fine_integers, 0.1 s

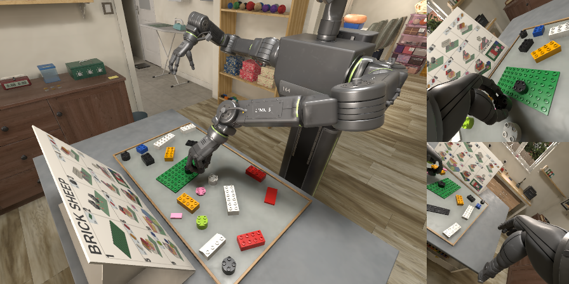R 366 -436 241, 0 0 -100, 100 0 0, 81, tips 13 -10 103, 18 89 104, 3 90 105, -11 90 102, -24 88 86. L 572 -42 68, 0 1 -100, -96 29 1, 24, tips 12 -21 104, 21 -59 105, 5 -57 105, -8 -34 48, -18 -34 44. Base. Camera 864 376 535, -52 -62 -59, -77 63 1
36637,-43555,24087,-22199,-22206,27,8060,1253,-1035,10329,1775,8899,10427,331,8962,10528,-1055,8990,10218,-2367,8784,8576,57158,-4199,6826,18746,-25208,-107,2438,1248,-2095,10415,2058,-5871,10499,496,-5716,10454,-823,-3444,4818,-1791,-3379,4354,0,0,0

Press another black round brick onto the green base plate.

36633,-43533,24067,-22184,-22198,6,8060,1252,-1034,10329,1776,8898,10428,329,8961,10529,-1056,8989,10218,-2368,8783,8577,58498,-10884,6749,20974,-23388,9,941,1453,-4112,9806,1896,-4854,10252,478,-4741,10079,-830,-3459,4800,-1760,-3382,4345,-11,-16,-3
